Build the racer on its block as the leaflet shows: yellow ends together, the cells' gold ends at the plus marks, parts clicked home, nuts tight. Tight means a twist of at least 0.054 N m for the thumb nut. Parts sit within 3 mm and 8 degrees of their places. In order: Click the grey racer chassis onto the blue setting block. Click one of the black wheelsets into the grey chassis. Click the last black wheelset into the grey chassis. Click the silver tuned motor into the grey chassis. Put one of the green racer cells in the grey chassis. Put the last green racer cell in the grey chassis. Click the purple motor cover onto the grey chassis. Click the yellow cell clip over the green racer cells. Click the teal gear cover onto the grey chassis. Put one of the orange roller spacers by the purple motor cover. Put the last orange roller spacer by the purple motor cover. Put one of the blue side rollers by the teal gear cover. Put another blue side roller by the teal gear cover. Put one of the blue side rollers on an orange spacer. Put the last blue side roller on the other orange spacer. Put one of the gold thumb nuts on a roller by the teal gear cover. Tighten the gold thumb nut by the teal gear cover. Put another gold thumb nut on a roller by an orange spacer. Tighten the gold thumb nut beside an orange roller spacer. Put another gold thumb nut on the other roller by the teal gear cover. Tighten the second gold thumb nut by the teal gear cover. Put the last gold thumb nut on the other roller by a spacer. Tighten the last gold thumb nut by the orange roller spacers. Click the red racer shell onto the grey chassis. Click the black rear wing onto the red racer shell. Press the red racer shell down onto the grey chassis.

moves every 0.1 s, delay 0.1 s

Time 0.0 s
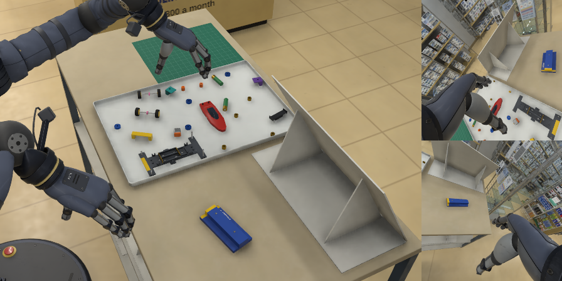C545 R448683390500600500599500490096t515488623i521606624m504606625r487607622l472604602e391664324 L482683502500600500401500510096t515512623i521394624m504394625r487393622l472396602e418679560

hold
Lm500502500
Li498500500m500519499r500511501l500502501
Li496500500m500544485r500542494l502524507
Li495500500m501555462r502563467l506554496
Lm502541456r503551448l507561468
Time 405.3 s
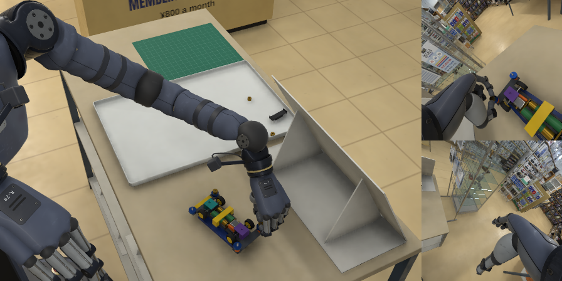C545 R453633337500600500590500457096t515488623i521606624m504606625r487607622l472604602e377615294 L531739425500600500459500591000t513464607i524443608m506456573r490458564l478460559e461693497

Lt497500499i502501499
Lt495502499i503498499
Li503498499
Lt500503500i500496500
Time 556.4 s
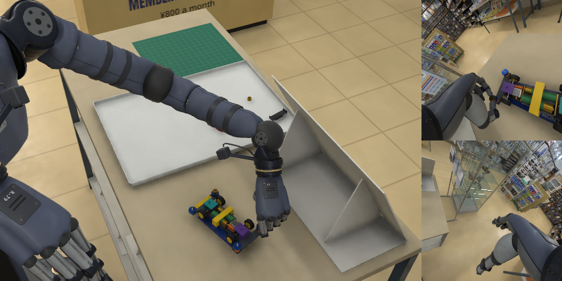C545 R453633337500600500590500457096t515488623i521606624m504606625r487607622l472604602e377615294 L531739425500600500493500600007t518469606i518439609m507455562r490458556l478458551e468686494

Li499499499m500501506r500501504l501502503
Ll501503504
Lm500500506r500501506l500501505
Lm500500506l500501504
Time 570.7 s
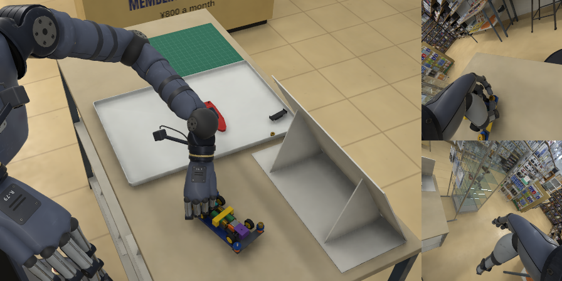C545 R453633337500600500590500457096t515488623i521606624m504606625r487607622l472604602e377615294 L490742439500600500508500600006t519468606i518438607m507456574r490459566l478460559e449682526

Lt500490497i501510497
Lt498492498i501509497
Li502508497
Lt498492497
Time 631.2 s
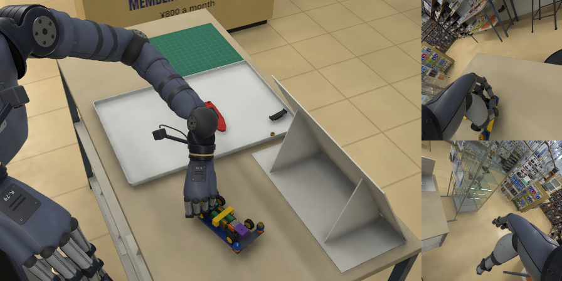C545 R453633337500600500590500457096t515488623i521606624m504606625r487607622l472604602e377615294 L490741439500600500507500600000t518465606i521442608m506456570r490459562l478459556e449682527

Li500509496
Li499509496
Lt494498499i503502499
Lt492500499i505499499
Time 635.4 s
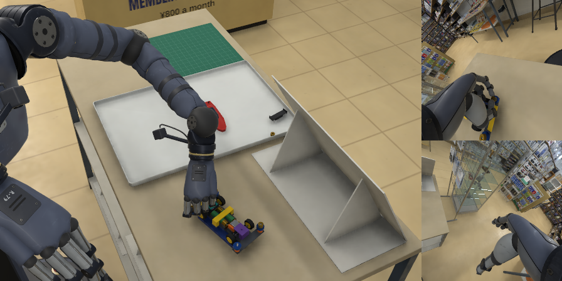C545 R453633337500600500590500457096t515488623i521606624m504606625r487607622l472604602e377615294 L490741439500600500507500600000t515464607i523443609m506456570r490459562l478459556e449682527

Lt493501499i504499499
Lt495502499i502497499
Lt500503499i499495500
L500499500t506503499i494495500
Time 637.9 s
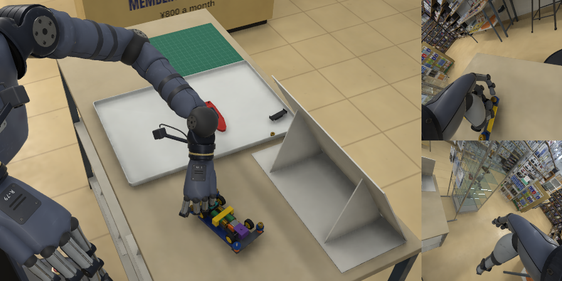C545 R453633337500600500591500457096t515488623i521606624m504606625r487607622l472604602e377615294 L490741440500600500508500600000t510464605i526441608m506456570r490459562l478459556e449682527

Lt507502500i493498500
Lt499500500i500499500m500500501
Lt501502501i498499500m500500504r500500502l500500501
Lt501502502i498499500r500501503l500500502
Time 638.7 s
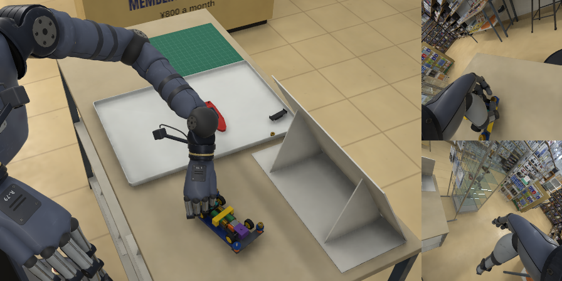C545 R453633337500600500590500457096t515488623i521606624m504606625r487607622l472604602e377615294 L490742440500600500508500600007t517469607i518437608m506456574r490460566l478459558e449682526

hold
Lt500501500i500505500
L499500499i500505500
Li500501499
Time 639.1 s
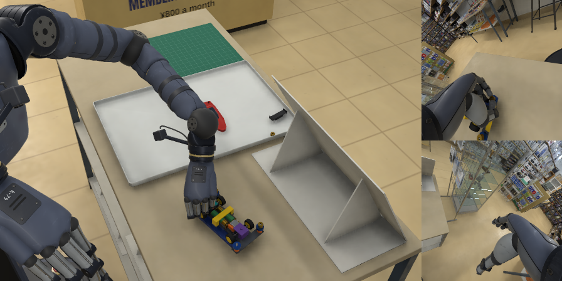C545 R453633337500600500590500457096t515488623i521606624m504606625r487607622l472604602e377615294 L490742440500600500508500600003t517467607i518442608m506456574r490460566l479461559e449682526

Lt501494497i501504497m500500499r500500499l500499499
Lt501488494i502509494m500500497r500500497l500500498
Lt502484491i503512492l501500497
Lt502485492m500500497r500500497l501500497
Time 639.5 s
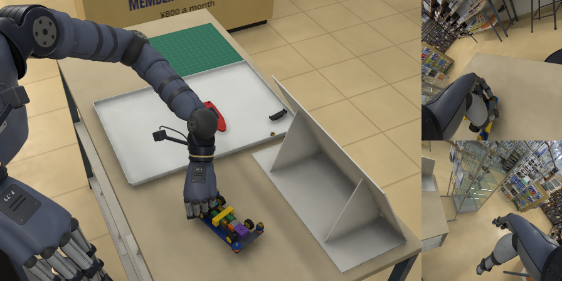C545 R453633337500600500590500457096t515488623i521606624m504606625r487607622l472604602e377615294 L490742440500600500508500600001t517466606i519443607m506456572r490460564l479461558e449682526

Lt502484492i503514492m500500497r500500497
L500500500500504500500m500500497r500500497l500500498
L500500499500510500500t502485492m500500497r500500497l500500498
L500500499500516500500m500500497r500500497l500500498
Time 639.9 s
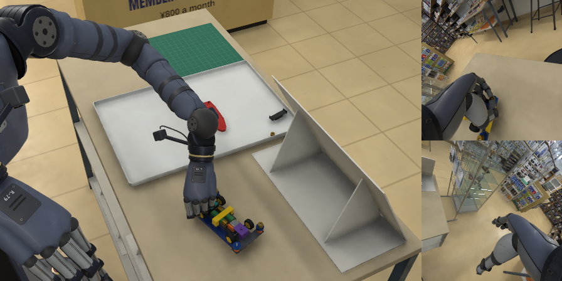C545 R453633337500600500590500457096t515488623i521606624m504606625r487607622l472604602e377615294 L490742440500600500512500599001t518466606i518443608m506456569r490460561l479461555e450683525

L499500499500520500500
L499500499500518500500m500500497r500499498l500499498
L499501499500514500500
L499501500501508500500
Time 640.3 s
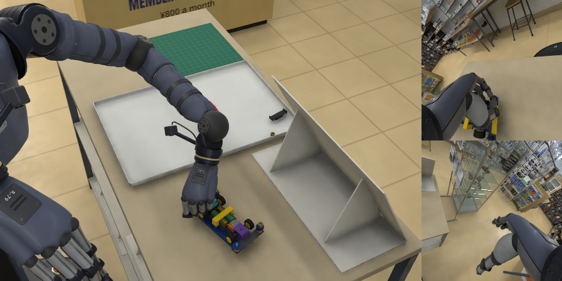C545 R453633337500600500590500457096t515488623i521606624m504606625r487607622l472604602e377615294 L490742439500600499537501593001t520466606i518443608m506456565r491460558l479460553e454684521

Li503514491m500499498r499499499l500499499
hold
hold
Lt499491495i502508495
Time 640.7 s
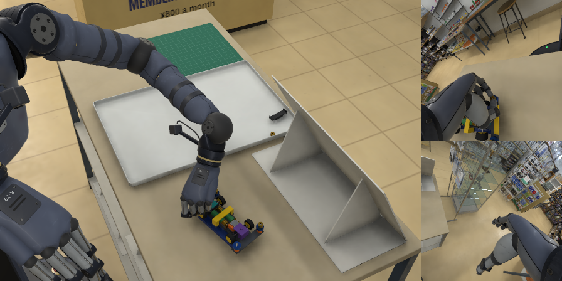C545 R453633337500600500590500457096t515488623i521606624m504606625r487607622l472604602e377615294 L490742439500600500541500591002t521466606i519443608m506455563r490459557l478459551e454684520

Lt500499500i500501500m500501501
Lt500501500i500499500r501500500
Lt500503500i499497500
Lt500504500i499496499
Li500497500
Lt499501500i500497500m500500503r499501502l500501502
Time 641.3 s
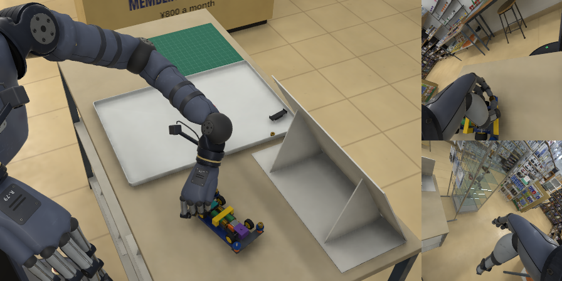C545 R453633337500600500590500457096t515488623i521606624m504606625r487607622l472604602e377615294 L490742439500600500541500591007t521470607i518440608m506456564r491459557l478459551e454684520

Lt498499500m500500506l501503503
L500499500t498498500m500500506r500501506l500501505
Lt498499500m500500506r500500504l500501503
Lm500500505r500500503l500501503
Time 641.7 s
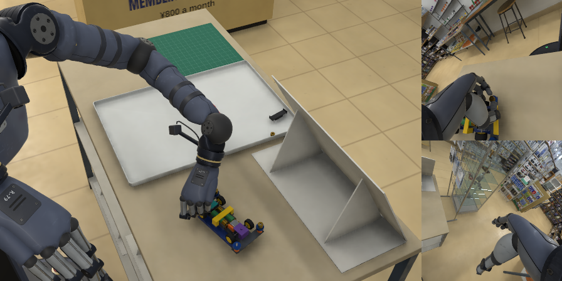C545 R453633337500600500590500457096t515488623i521606624m504606625r487607622l472604602e377615294 L490742439500600500541500591007t519469607i518438608m506456570r490460561l478461555e454684520

Lr500500502l500500502
Lr500500502l501500502
L500500500500497500500r500500502
L500500500500492500500r500500502l501500502
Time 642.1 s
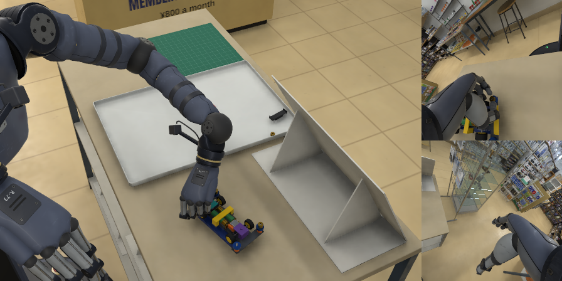C545 R453633337500600500590500457096t515488623i521606624m504606625r487607622l472604602e377615294 L490742439500600500541500591007t518469607i518437608m506456574r490460564l479461558e454684521

L500500501500484500500
L500500502500475500500
L500500502500470500500
L500500501499469500500
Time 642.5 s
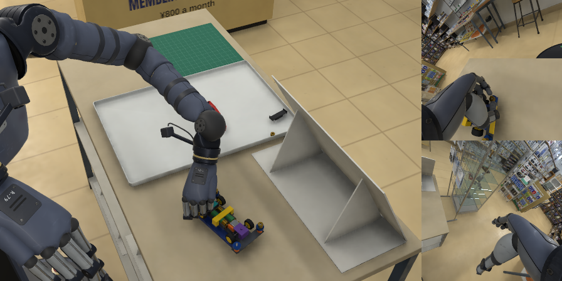C545 R453633337500600500590500457096t515488623i521606624m504606625r487607622l472604602e377615294 L490742440500600501513499599007t518469607i518437608m506456574r490460566l479461560e449682526

L500499501499472499500
L500500501500478500500
L500500500500486500500t499495500i500505500
L500500500500494500500
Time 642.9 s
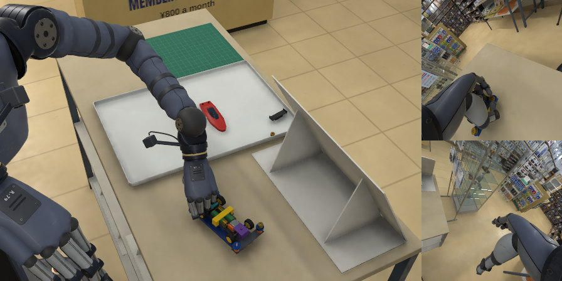C545 R453633337500600500590500457096t515488623i521606624m504606625r487607622l472604602e377615294 L490742440500600500476500597007t518469607i518438608m506456574r490460566l479461560e445682530

L500500500i501505500
Lt500502499i500501499
Lt501496497i501506497m500500499r500500499l500499499
Lt502490494i502510494m500500497r500500497l500500498
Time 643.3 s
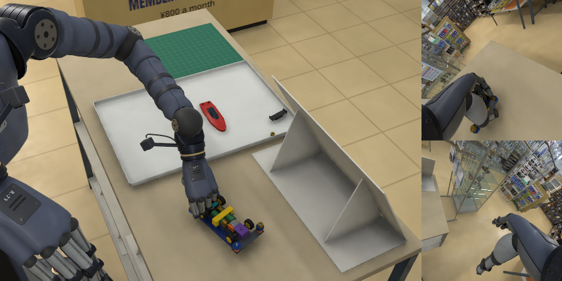C545 R453633337500600500590500457096t515488623i521606624m504606625r487607622l472604602e377615294 L490742440500600500473500596003t517467607i518441608m506456574r490460566l479461560e445682530

Lt502485492i503514492l501500497
Lt502487493m500500497r500500497l501500497
Lt502486492i503515491m500500497r500500497
Lm500500497r500500497l500500497
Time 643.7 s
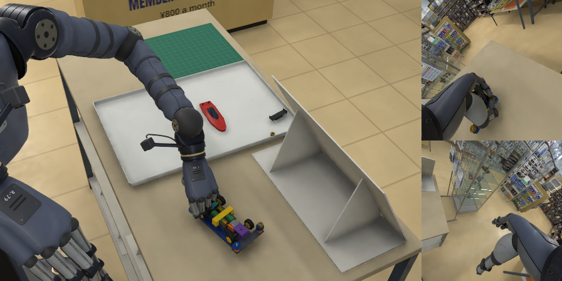C545 R453633337500600500590500457096t515488623i521606624m504606625r487607622l472604602e377615294 L490742440500600500474500596001t517465606i518442608m507456570r490460562l479461556e445682530

L500500500500502500500m500500497r500500497
L500500500500508500500m500500497r500500497l500500498
L500500500500516500500m500500497l500499498
L499500499500525500500
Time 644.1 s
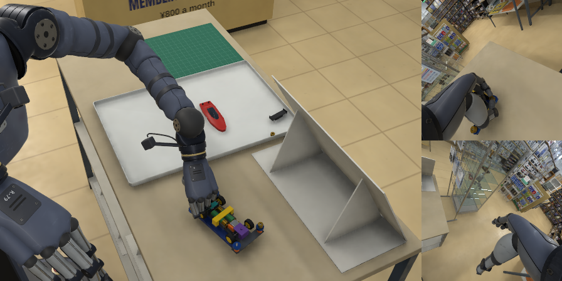C545 R453633337500600500590500457096t515488623i521606624m504606625r487607622l472604602e377615294 L490742440500600500482500598001t518465606i518442608m507456566r491460559l479461554e446681529

L499500499500530500500m500500497r499499498
L498500499500531500500
L498500500500528500500m500499498r500499499l500499499
L498500500500522500500
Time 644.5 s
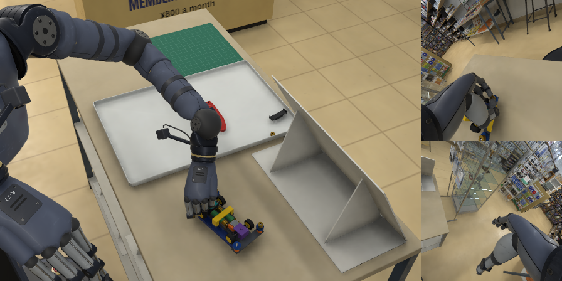C545 R453633337500600500590500457096t515488623i521606624m504606625r487607622l472604602e377615294 L490742440500600499524500597000t520465606i518443608m507456563r490460557l479460552e453682523

L499500500501515500500t498486493r500498499l500499499
hold
L499500501500502500500
hold
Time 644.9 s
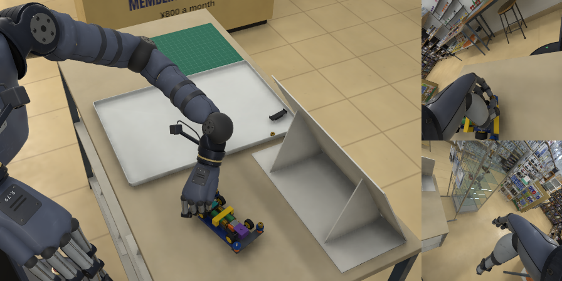C545 R453633337500600500590500457096t515488623i521606624m504606625r487607622l472604602e377615294 L490742440500600500541500591001t521465606i518442608m507455563r490458556l478459551e455683521

hold
Lt498492496i502509495
Lt500499500i500501500
Lt500501500i500499500
Lt500503500i499497500
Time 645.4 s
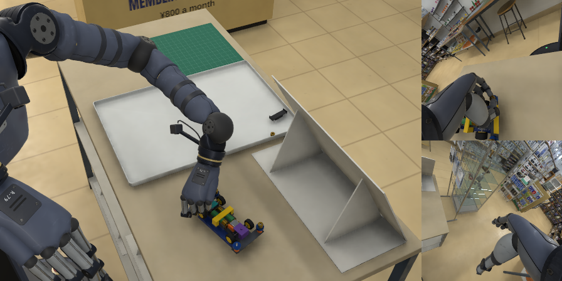C545 R453633337500600500590500457096t515488623i521606624m504606625r487607622l472604602e377615294 L490742440500600499542501591002t521465607i518442609m507455563r490458556l478459551e455683521

Lt500504500i500496499
Li500497500
Lt499501500i499497500m500501502r500501502l500501501
Lt498500500i500499500m500501506r500501504l500501503
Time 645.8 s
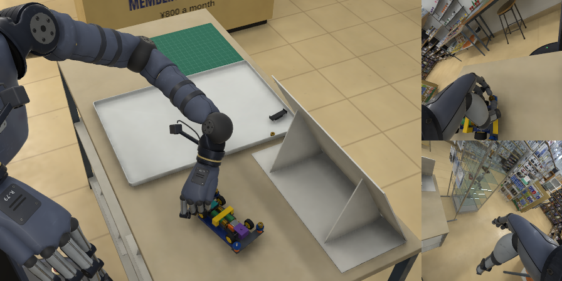C545 R453633337500600500590500457096t515488623i521606624m504606625r487607622l472604602e377615294 L490742440500600500541500591007t521469606i518437608m507456563r490458556l478459551e454683521

Lt497500500m500502507
Lm500501507r500501506l501501505
Lm500500506r500501505
Lr500501505l500500503
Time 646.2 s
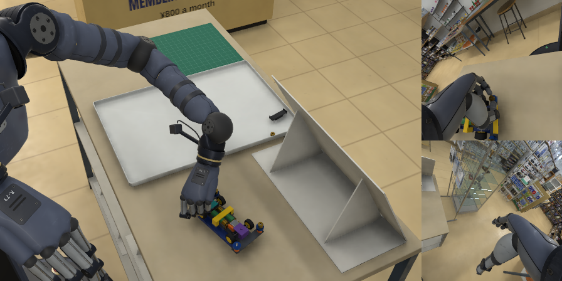C545 R453633337500600500590500457096t515488623i521606624m504606625r487607622l472604602e377615294 L490742440500600500541500591007t518469606i518437608m507457572r490460563l479460557e454683521

Lr500500502l500500502
L500495500r500500502l500500502
L500486500
L502480503500495500500t499502500i499498500
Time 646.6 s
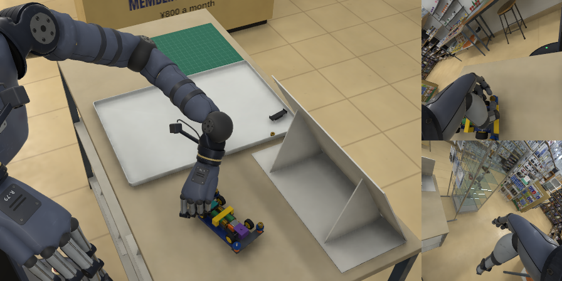C545 R453633337500600500590500457096t515488623i521606624m504606625r487607622l472604602e377615294 L490740440500600500541500591007t518469606i518437608m507457574r490460566l479460559e455682521

L507481512500486500500
L512486520500478500500
L516493525500472500500t500501500
L517498526500469500500
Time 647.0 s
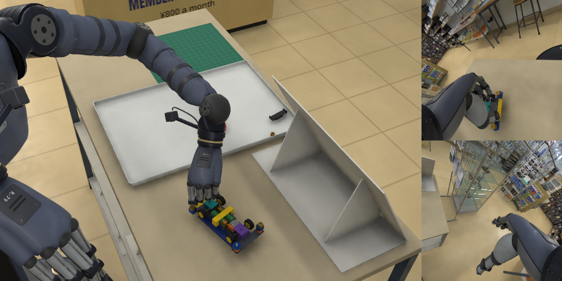C545 R453633337500600500590500457096t515488623i521606624m504606625r487607622l472604602e377615294 L495734447500600500512500599010t517471606i517435608m507457574r490460566l479460559e451675530

L517500527500468500500
L518500527500468500500
L518500527500468500500
L518499527500467499500
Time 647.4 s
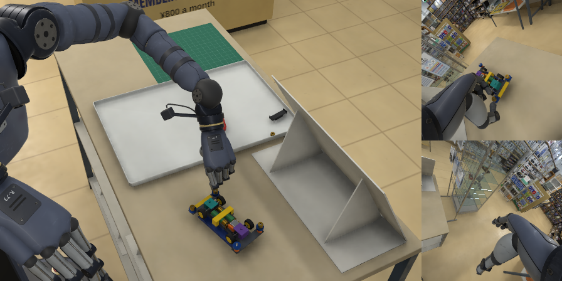C545 R453633337500600500590500457096t515488623i521606624m504606625r487607622l472604602e377615294 L503734459500600500465500594010t517471606i517435608m507457574r490460566l479460559e446666539

L517499527500467499500
L517499527500468500500
L518500527500468500500
L519500527500468500500
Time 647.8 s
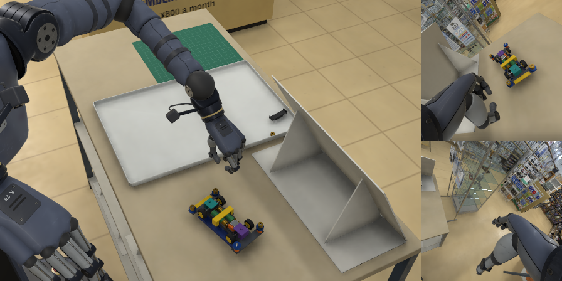C545 R453633337500600500590500457096t515488623i521606624m504606625r487607622l472604602e377615294 L511733471500600500425500567010t517471606i517435608m507457574r490460566l479460559e443658544

L519501528500467500500
L520501530501467500500
L521502531501467500500
L524503533500467500500
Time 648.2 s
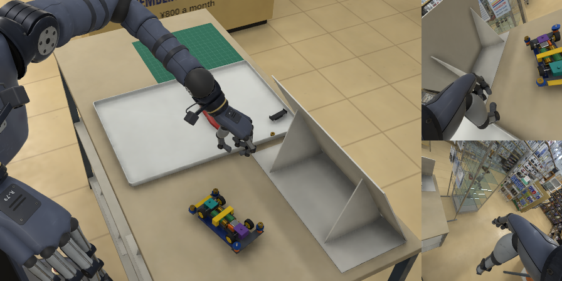C545 R453633337500600500590500457096t515488623i521606624m504606625r487607622l472604602e377615294 L519733483500600500403501524010t517471606i517435608m507457574r490460566l479460559e440663544

L526505536500467500500
L529507538501468501500
L531509539501470501500
L533512538500475500500
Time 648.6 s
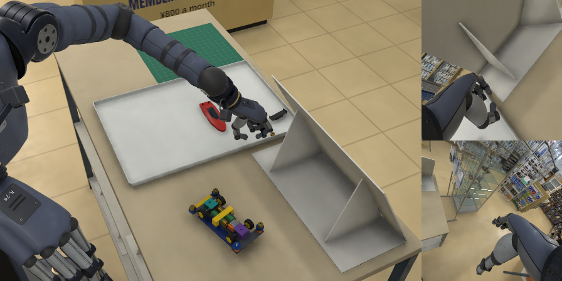C545 R453633337500600500590500457096t515488623i521606624m504606625r487607622l472604602e377615294 L532736499500600500402500478010t517471606i517435608m507457574r490460566l479460559e441673538

L533514537500482500500
L529514531501488500500
L522512523
L514508513
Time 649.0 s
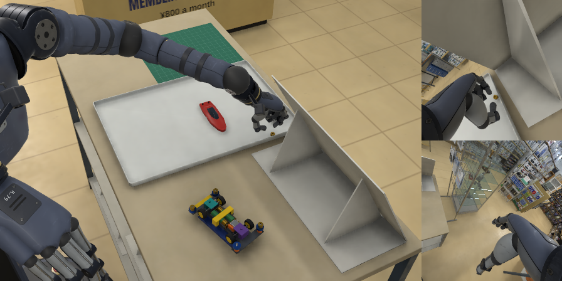C545 R453633337500600500590500457096t515488623i521606624m504606625r487607622l472604602e377615294 L544741513500600500408500460010t517471606i517435608m507457574r490460566l479460559e446680531

L506504505
L501501500
hold
hold
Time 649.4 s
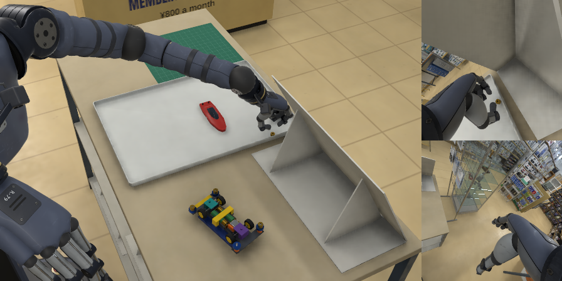C545 R453633337500600500590500457096t515488623i521606624m504606625r487607622l472604602e377615294 L546742514500600500408500460010t517471606i517435608m507457574r490460566l479460559e447680530

L500506500
L500512500
L499514500
L500512500
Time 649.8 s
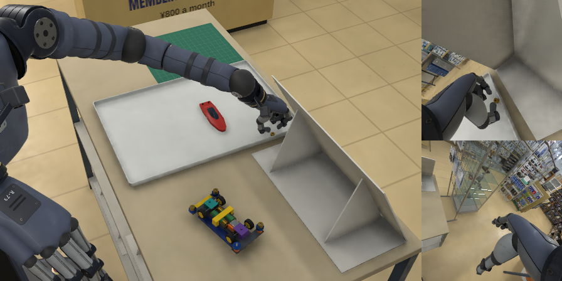C545 R453633337500600500590500457096t515488623i521606624m504606625r487607622l472604602e377615294 L546746514500600500408500460010t517471606i517435608m507457574r490460566l479460559e447682528

L499512500
L500511500
L500506500500499500500
hold
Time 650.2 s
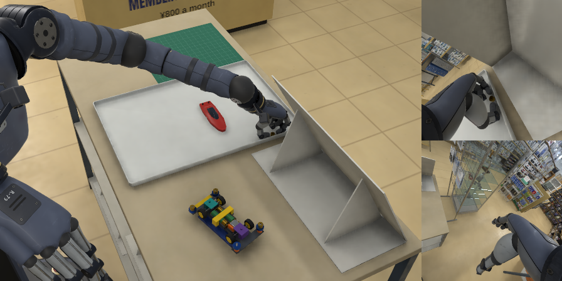C545 R453633337500600500590500457096t515488623i521606624m504606625r487607622l472604602e377615294 L546750514500600500409500459010t517471606i518435608m507457574r490460566l479460559e447684527

Li500499500
Lt500496500i500504500
L500501500t500495500i500505500
hold
Li500505500
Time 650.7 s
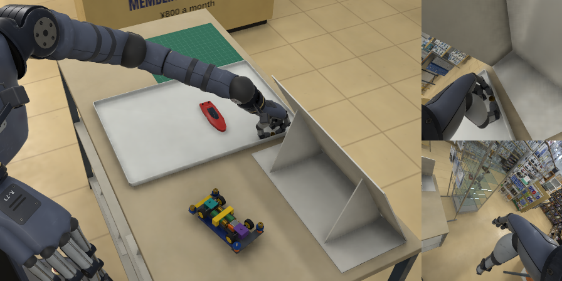C545 R453633337500600500590500457096t515488623i521606624m504606625r487607622l472604602e377615294 L546750514500600500409500459004t517467606i518439607m507457574r490460566l479460559e447684527

Li500504500
Li500502500
Lt500500499i500501499r500500499
Lt501498498i501502498m500500497r500500497l500500498
